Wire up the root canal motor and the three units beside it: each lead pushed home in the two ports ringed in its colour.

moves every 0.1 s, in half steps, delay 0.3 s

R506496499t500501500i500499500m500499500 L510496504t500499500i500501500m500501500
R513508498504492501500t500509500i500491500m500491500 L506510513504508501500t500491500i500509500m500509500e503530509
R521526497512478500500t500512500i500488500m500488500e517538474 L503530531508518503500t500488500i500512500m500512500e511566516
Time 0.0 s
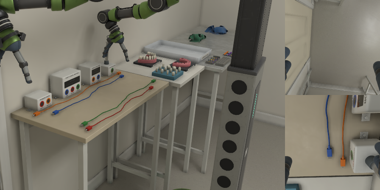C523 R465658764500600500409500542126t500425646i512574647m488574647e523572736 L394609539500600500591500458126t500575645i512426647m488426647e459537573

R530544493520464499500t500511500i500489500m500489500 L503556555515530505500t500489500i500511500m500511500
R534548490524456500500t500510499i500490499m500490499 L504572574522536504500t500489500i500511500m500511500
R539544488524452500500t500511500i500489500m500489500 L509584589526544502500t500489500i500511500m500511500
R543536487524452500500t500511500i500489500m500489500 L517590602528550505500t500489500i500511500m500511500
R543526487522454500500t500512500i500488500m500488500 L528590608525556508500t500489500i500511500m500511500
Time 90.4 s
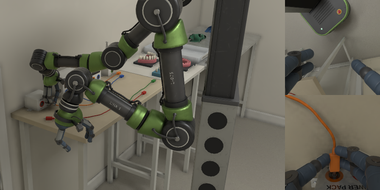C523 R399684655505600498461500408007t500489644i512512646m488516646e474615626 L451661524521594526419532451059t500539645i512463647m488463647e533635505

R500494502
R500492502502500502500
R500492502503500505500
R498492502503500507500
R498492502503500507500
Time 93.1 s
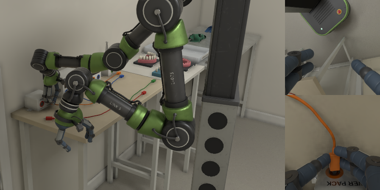C523 R398684655501600500461500408006t500490644i512511645m488516647e475615626 L451661524521594526419532451059t500539645i512463647m488463647e533635505

hold
hold
R477488514
R473488516
hold
hold
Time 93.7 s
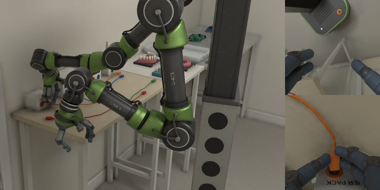C523 R398684655502600500461500408007t500490644i512511645m488516647e474615626 L452661524521594526419532451059t500539645i512463647m488463647e533635505

hold
hold
hold
R486496508
R495496503
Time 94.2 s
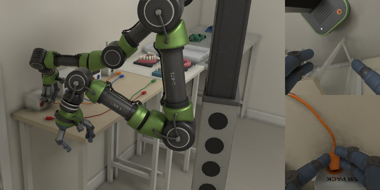C523 R397683656502600500461500408007t500490644i512511645m488516647e473614627 L452661523521594526419532451059t500539645i512463647m488463647e533635506

R500498500
R504498499
R505498497
R504498499
hold
Rt500515493i500488496m500485494
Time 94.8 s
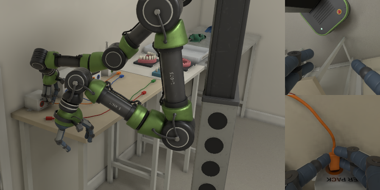C523 R398683656500600500461500408007t500490644i512511645m488516647e476616626 L451661524521594526419532451059t500539645i512463647m488463647e533635506

Rt500512495i500491498m500488496
hold
R502498498i500491497m500488495
hold
R505498497
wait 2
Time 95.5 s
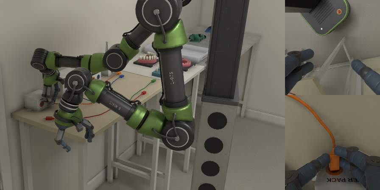C523 R398683656499600500461500408007t500489644i512511645m488516647e476616626 L451661524521594526419532451059t500539645i512463647m488463647e533635505

Rt500515493i500489496m500486494
Rt500517492i500488495m500485494
Rt500519491i500486495m500483493
hold
R500498500
R491496505
R482494509
R476494512t500513494i500491496m500487495
R473492514t500515493i500489496 L500500500
R473492514t500517492i500488495m500485494
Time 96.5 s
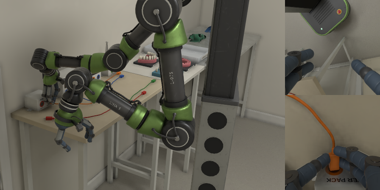C523 R398683656500600500461500408007t500489644i512510645m488516647e475616626 L451661524521594526419532451059t500539645i512463647m488463647e533635505

R480494511t500519490i500486494m500483492
R493498505
R502500500
R507502497m500483493
R509502495
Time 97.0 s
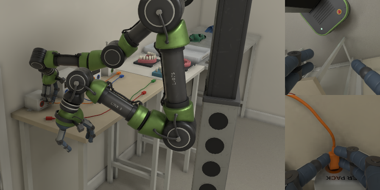C523 R397683656502600500461500408007t500489644i512511645m488516647e473614627 L452661523521594526419531451059t500539645i512463647m488463647e533635505

hold
hold
hold
hold
hold
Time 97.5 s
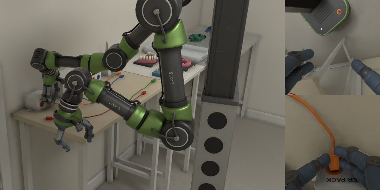C523 R398683656500600500461500408007t500489644i512510645m488516647e476617626 L451661524521594526419532451059t500539645i512463647m488463647e533635506

Rt500518491
R502498498t500510495i500494498m500490496
Rt500493500i500508501m500503499
Rt500482501i500517501m500512499
Rt500481502i500519502m500514500
R504494499t500486501i500515501
R512472490t500495500i500506500m500505500
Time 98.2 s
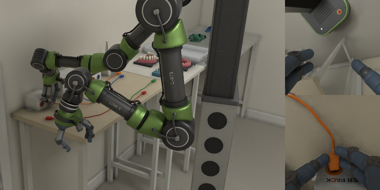C523 R398683655499600501461500408018t500482644i512516646m488519646e476617626 L451661524521594526419532451059t500539645i512463647m488463647e533635505

R526448478500498500500
R547434451502484502500
R562438423501466504500
R548460397501448506500
R523482380501438506500
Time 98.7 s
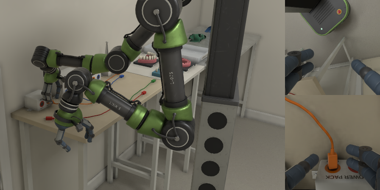C523 R401677652499600501462500407042t500470645i512529646m488529646e481620624 L451661524521594526419532451059t500539645i512463647m488463647e533635505

R496510382501440506500
R482532391501446506500
R482548416499462504500
R490554439499476504500
R500542465
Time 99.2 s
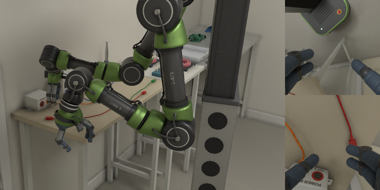C523 R405674631494600501499501400042t500470645i512529646m488529646e493628616 L451661524521594526419532451059t500539645i512463647m488463647e533635505

hold
hold
hold
hold
hold
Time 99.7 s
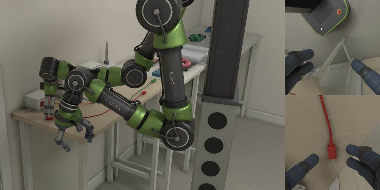C523 R403681623493600500509501400042t500470645i512529646m488529646e495629613 L451661524521594526419532451059t500539645i512463647m488463647e533635505

hold
R500498502
R499498504
hold
hold
R502498500
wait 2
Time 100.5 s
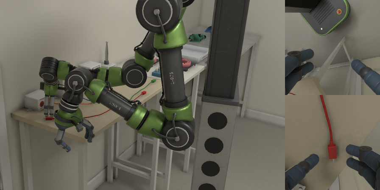C523 R403681623493600500509500400042t500470645i512529646m488529646e495628613 L451661524521594526419532451059t500539645i512463647m488463647e533635505

R504514501t500505500i500495500m500496500
R504530501
R504540501m500496500
R502536500t500505500i500495500m500496500
R502524498m500496500
Rt500504500i500496500m500496500
Rt500504500i500496500m500496500
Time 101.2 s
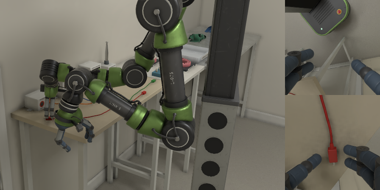C523 R403686623493600500509500400033t500475645i512525646m488525646e495629613 L451661524521594526419532451059t500539645i512463647m488463647e533635505

R504500501t500504500i500496500m500496500
Rt500504500i500496500m500496500
Rt500504500i500496500m500496500
Rt500504500i500496500m500496500
Rt500504500i500496500m500496500
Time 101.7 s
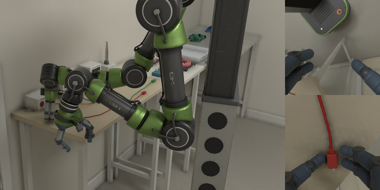C523 R403688623493600500509500400021t500481645i512519646m488519646e495629613 L451661524521594526419532451059t500539645i512463647m488463647e533635505

Rt500504500i500496500m500496500
Rt500499500i500496500m500501500
Rt500499500i500495500m500501500
Rt500505498i500497499m500496499
Rt500514495i500492497m500490497
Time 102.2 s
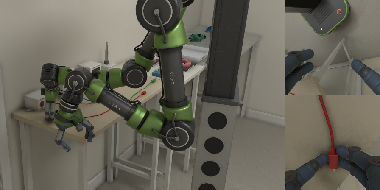C523 R403688623493600500509500400012t500485646i512514647m488516647e495629613 L451661524521594526419532451059t500539645i512463647m488463647e533635505

Ri500493496m500490496
Rt500514494i500491496m500489496
Rt500514494i500490496m500488496
hold
hold
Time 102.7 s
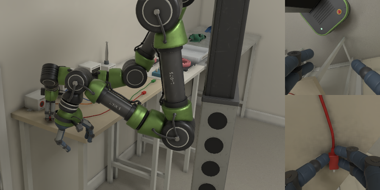C523 R404688623493600500509500400008t500488645i512511646m488515646e495629613 L451661524521594526419532451059t500539645i512463647m488463647e533635506

R502474500500504500500
R504452503500514498500
R507434517500532498500
R514436539500548498500
R519462568498562498500
